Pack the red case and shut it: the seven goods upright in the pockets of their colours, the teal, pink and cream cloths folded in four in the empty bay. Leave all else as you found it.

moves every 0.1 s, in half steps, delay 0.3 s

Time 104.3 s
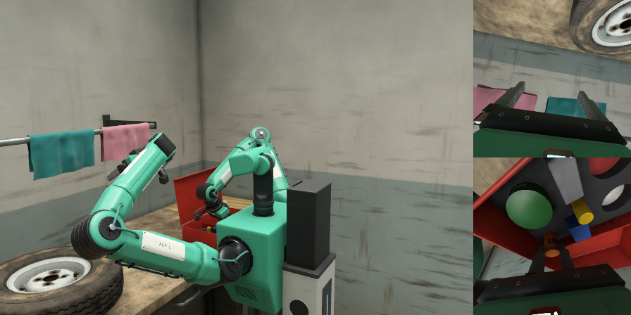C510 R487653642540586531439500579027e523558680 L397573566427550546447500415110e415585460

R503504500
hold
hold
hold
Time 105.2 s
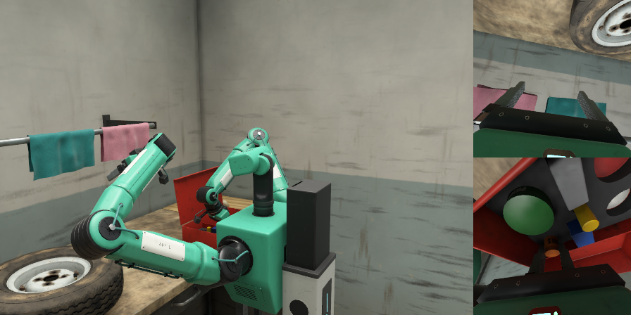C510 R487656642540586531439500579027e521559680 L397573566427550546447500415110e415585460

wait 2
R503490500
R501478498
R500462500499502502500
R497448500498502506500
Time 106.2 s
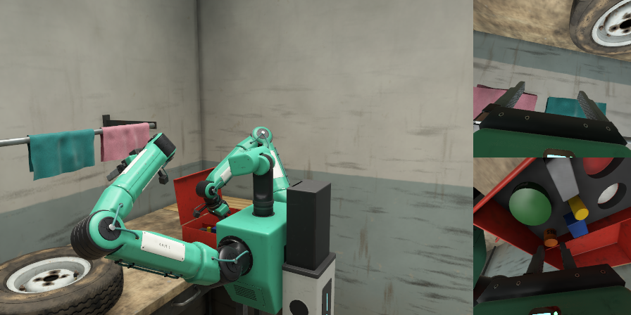C510 R486649642539587530440500580032e527558681 L397573566427550546447500415110e415585460

R538478580493524518500
R542484585493526518505e609574562
R542484582493526518500e606584557
R540486584495526516504e596600557
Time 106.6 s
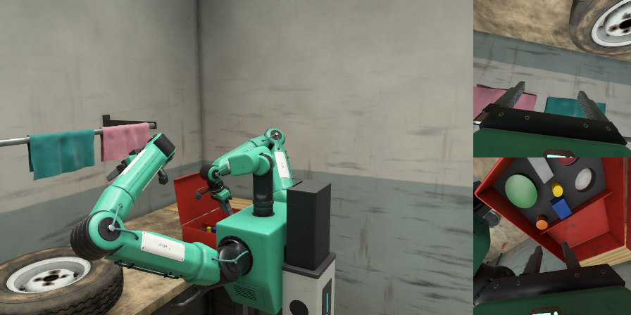C510 R487636649532592521447499585041e543564691 L397573566427550546447500415110e415585460

R542486585495524516500
R541486587495524516504
R539486585495524516500
R536486586496526517503e561596516
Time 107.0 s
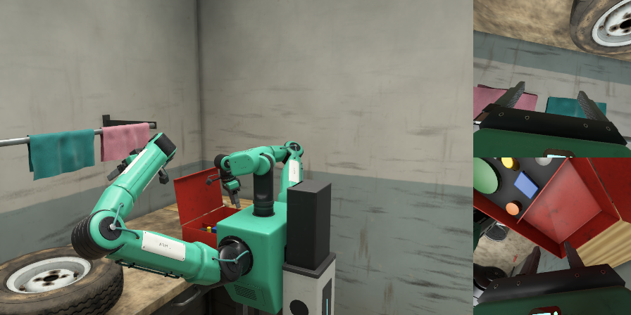C510 R496633668522597510465498594050e567582704 L398573566427550546447500415110e415585460

R527490591499526520500e551588510
R516494595501524521500e542568503
R508496599502524522500e535554498
R505498599504526524505e525548497
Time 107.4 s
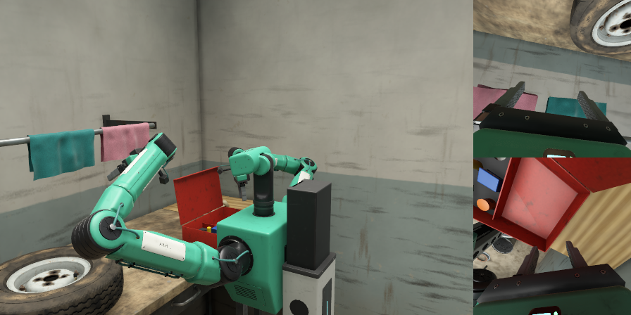C510 R504630687510599502484500599057e584604709 L398573566427550546447500415110e415585460

R505498599505526522500
R504498601505526522500
R502498599504526524500
R499496600504524524504
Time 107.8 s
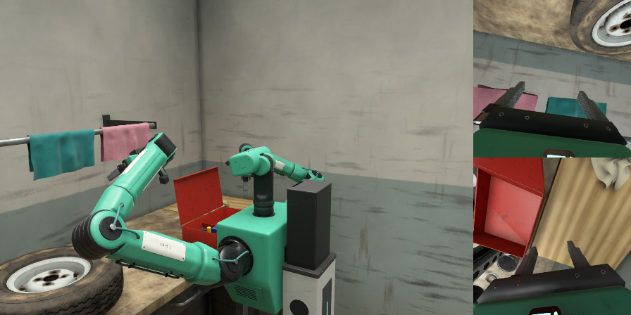C510 R506630709493600501503499600062e593618709 L398573566427550546447500415110e415585460

R483498591505524522500
R462498579508526522500
R432500558511524519500
R409502540510520516500
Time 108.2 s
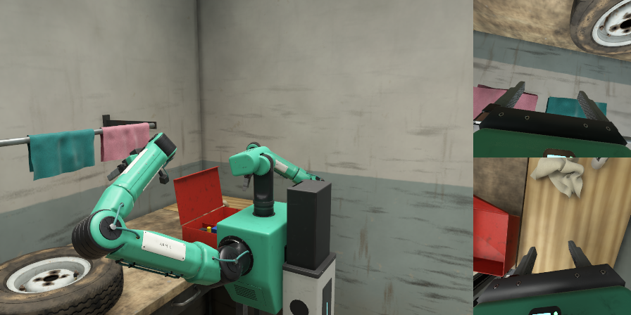C510 R507630731477597505522500597066e596625708 L398573566427550546447500415110e415585460

R400502532510520516500
R398502531510520516500
R400502532510520516500e443450513
R400502532510520516500e440450511
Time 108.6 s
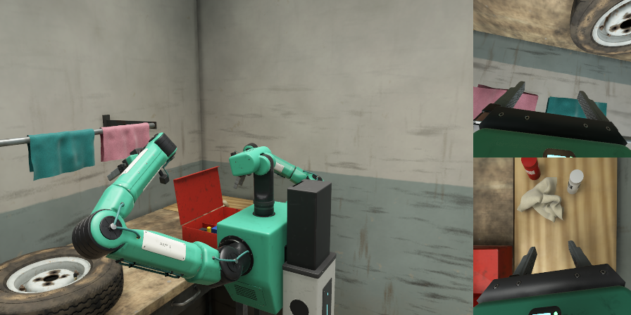C510 R494630745465593515539500592066e592621710 L398573566427550546447500415110e415585460

R399500529510520516500
R399504526509518515500
R397512520505512509500
R397520512
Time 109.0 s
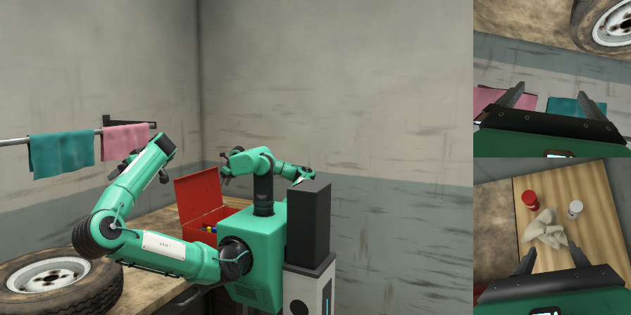C510 R475632751459588525552499586066e581611713 L398573566427550546447500415110e415585460

R400524506e407468504
R405524503
R422518501
R444514499
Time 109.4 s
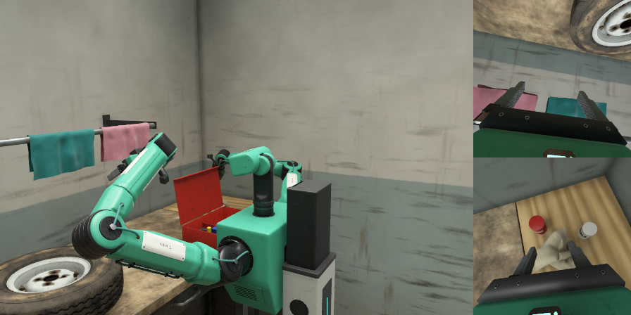C510 R451635758456584533561501579066e564605715 L398573566427550546447500415110e415585460

R471506497
hold
R500496497
R500496497502500501500
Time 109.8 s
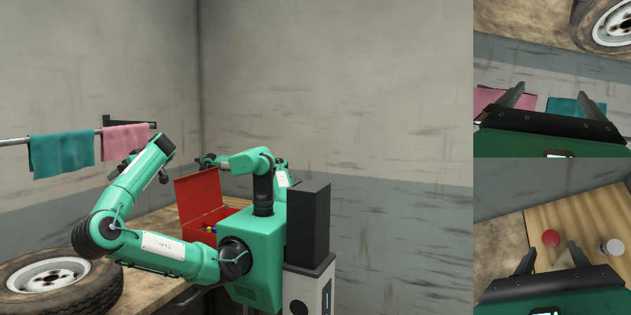C510 R435640759456584533561500579066e549601715 L397573566427550546447500415110e415585460

hold
hold
hold
hold
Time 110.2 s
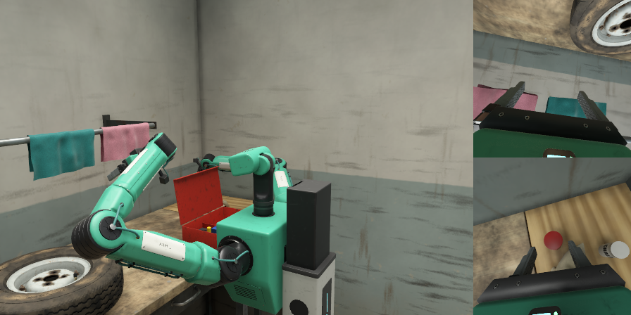C510 R434640758456583534561500579066e548601715 L398573566427550546447500415110e415585460

hold
hold
R503496497
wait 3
R495514503
R489532507500498500497
R486546511
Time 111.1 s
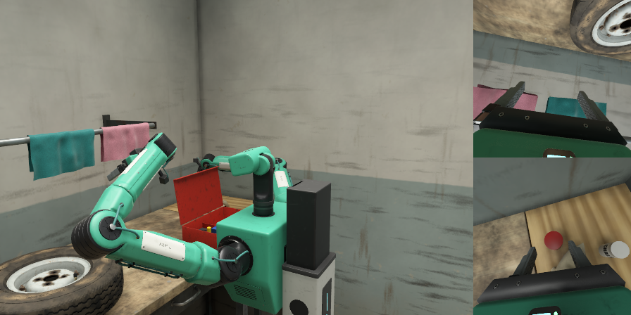C510 R434640758456583534561500579066e548601715 L398573566427550546447500415110e415585460

R484548513
R487542510
R491530508
R493520505
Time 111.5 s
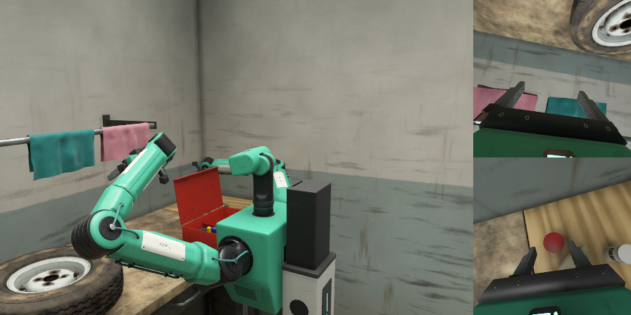C510 R431646760455583533560500580066e545603715 L397573566427550546447500415110e415585460

R496514502
R499506502
hold
hold
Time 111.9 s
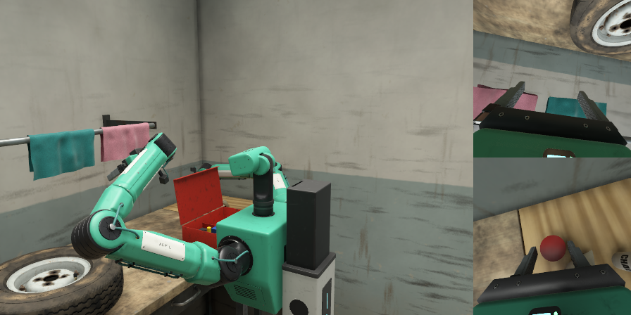C510 R428654762455583533560500580063e542606716 L398573566427550546447500415110e415585460

R501496498500500500497
hold
R500498497500500500497
R503498497500500500497
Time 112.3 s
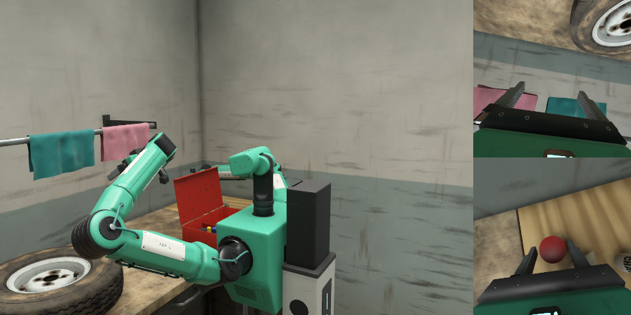C510 R428655763455583533560500580063e542607716 L398573566427550546447500415110e415585460

R503498497500500500497
R501498498502500501497
R501498498502500501497
R501498498500500500497
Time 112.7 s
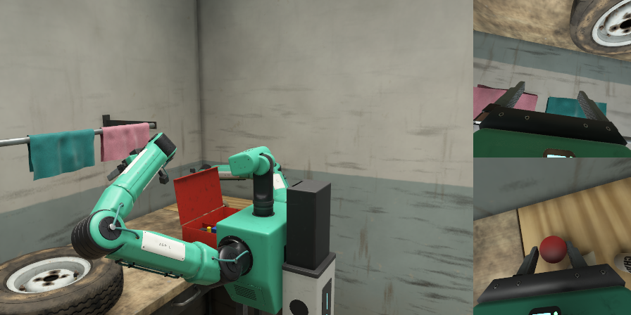C510 R428655762455583533560500580055e542607716 L397573566427550546447500415110e415585460

R501496498500500500497
R501496498500500500497
R501498498500500500497
hold
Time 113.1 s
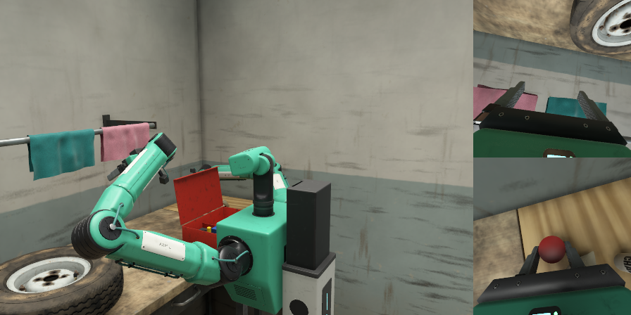C510 R428655763455583534560500580051e542607716 L398573566427550546447500415110e415585460

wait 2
R504480498e495488496
R504462498
R505442497
R510432498
R514426498
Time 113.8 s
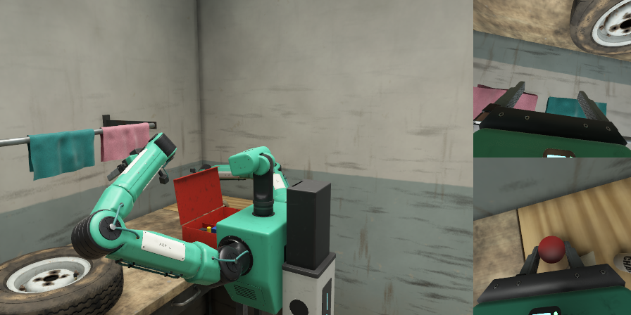C510 R428655763455583534560500580049e542606716 L398573566427550546447500415110e415585460

R522434495
R551450487500498500500
R580468480500496500500e577500500
R597480478500494500500
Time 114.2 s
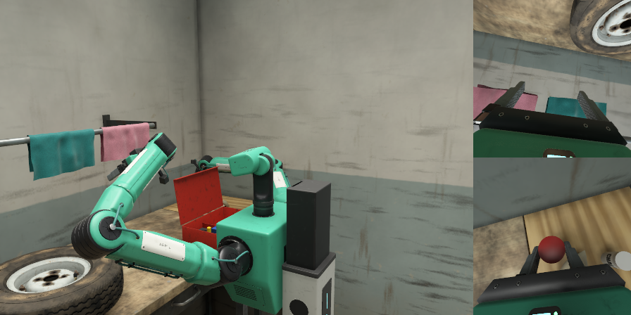C510 R430640762455583534560500580049e543602715 L398573566427550546447500415110e415585460

R600486475500494500500
R597490475500494500500
R598490474
R598490474498496499500
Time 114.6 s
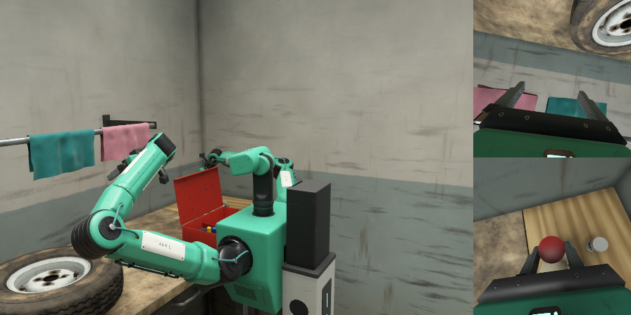C510 R445632759454583533558500581049e559602715 L398573566427550546447500415110e415585460

R598488474498494499500
R600488475500494500500
R600490475500494500500
R597490473498494499500
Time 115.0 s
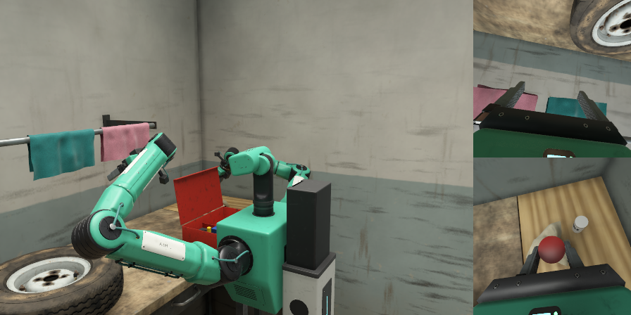C510 R464631755453583531556500583049e579612713 L398573566427550546447500415110e415585460

R591490463498494499500
R573492441500488500500
R558494418501482498500
R545494406500480497500
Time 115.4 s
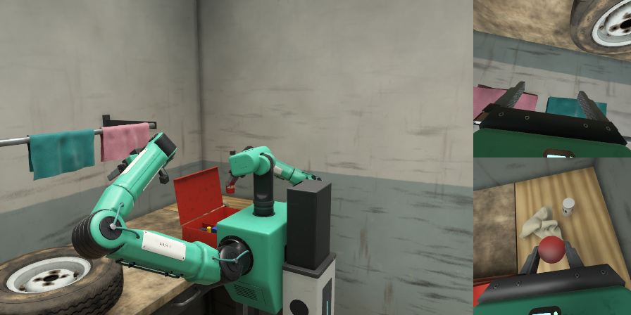C510 R488629749452583529551500586049e594625709 L398573566427550546447500415110e415585460

R538496402498478499500
R528496399500478500500
R516496397500478500500e509524492
R489498402498478499500e495502503
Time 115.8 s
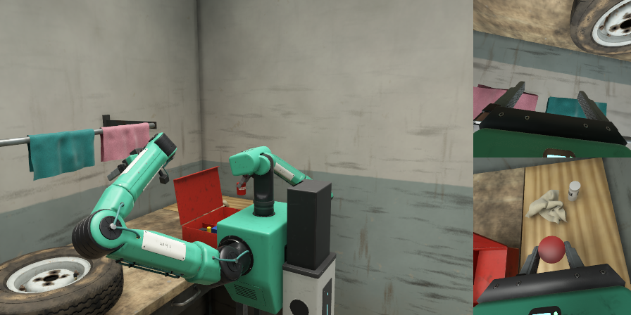C510 R502627734449583523541500591049e603637705 L398573566427550546447500415110e415585460

R464498404498480499500
R450498406498480499500
R447498406497480500500
R449498407499480502500
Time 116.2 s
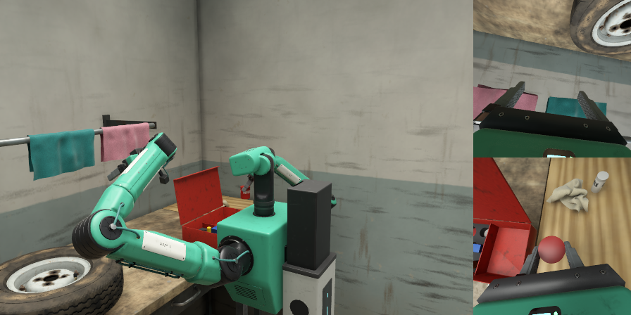C510 R506627715446583516528499596049e606641703 L398573566427550546447500415110e415585460

R449498407500480500500
R447498406500480500500
R446498408499480502500e456428513
R444498411499482502500
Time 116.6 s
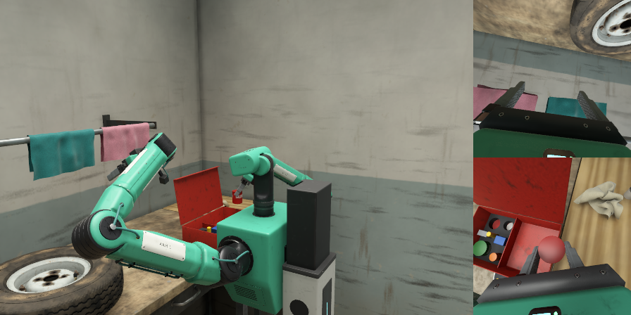C510 R495627695445583508514500599049e601632707 L397573566427550546447500415110e415585460

R441496414499482502500
R433500418499480502500
R425500424500480500500
R424500428500480500500e412420501
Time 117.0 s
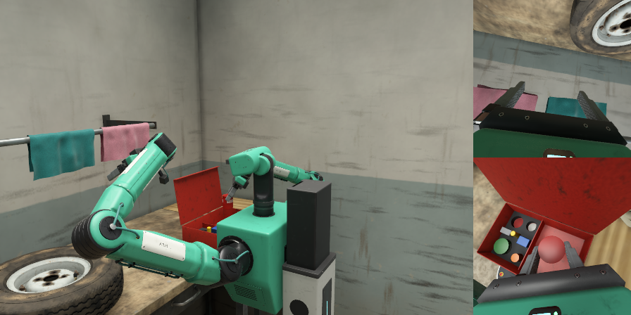C510 R482627673444583499498499600049e591617710 L398573566427550546447500415110e415585460

R425500427499480502500e411426495
R425500427499482502500e404436492
R427504431499482502500e402448491
R443520446499486502500e421468493
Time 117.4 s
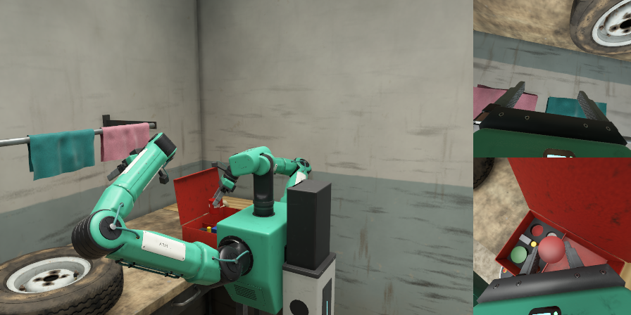C510 R469628659445583492485499599049e574599711 L397573566427550546447500415110e415585460

R464536465499490502500e446488497
R483544483
R494546495
R498538499
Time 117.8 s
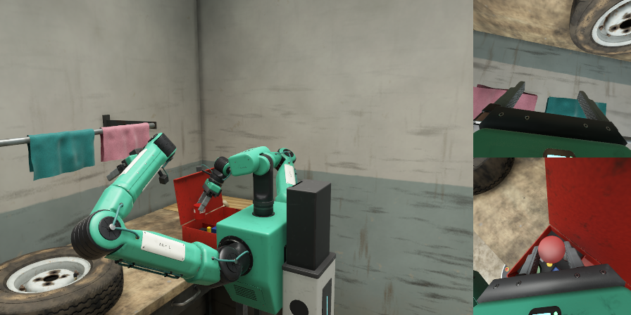C510 R453629644447583485472499596049e555588709 L397573566427550546447500415110e415585460

R500524497
R501510498
hold
hold
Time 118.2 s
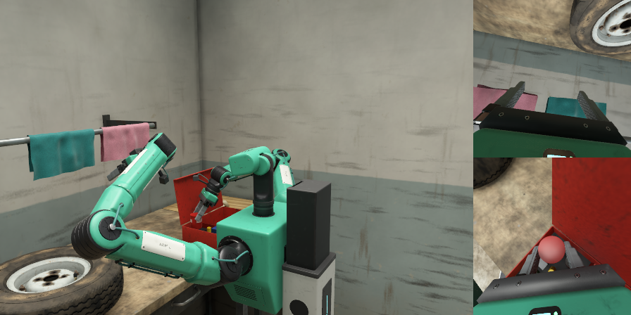C510 R449640641447583483469500595049e550590710 L397573566427550546447500415110e415585460

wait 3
R498506499
R497514497
R497520497
R497524497
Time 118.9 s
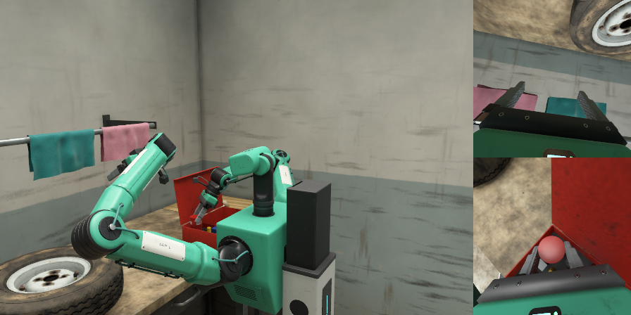C510 R449641640447583483469500595049e549590710 L397573566427550546447500415110e415585460

R500520497e493500499
R503514500
R503506500
hold
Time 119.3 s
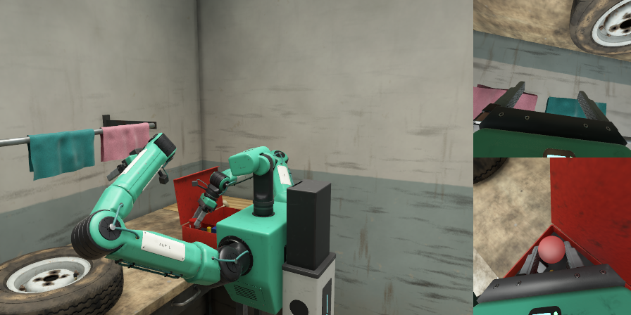C510 R448646640447583483469500595049e547591711 L397573566427550546447500415110e415585460

hold
hold
hold
hold
